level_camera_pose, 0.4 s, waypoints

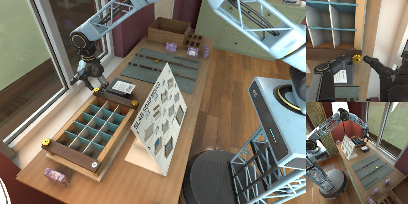R -262 608 670, -1 100 0, -93 -1 37, 37, tips 0 -31 176, 30 125 157, 0 29 178, -30 123 159. Base. Camera 726, 4 72 70, 100 -6 0
R434652418499600500407499537037t500500500i500500500m500500500r500500500 B500500500

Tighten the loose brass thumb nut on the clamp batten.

R435652418499600500408499461037t500499500m500501499r500502498
